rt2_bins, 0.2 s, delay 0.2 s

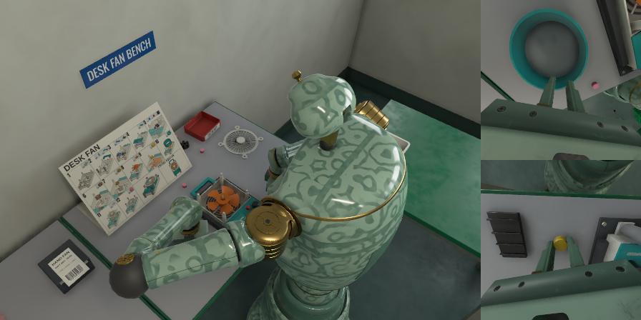R 270 -119 16, 0 1 -100, -26 97 1, 25. L 325 265 88, 0 0 -100, -71 -71 0, 22. Base. Camera -190 639 1231, 42 -50 -76, -77 -64 0

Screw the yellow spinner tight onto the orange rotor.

0 134 135 147 128 128 142 221 128 128 128 128 128 128 204 128 128 128
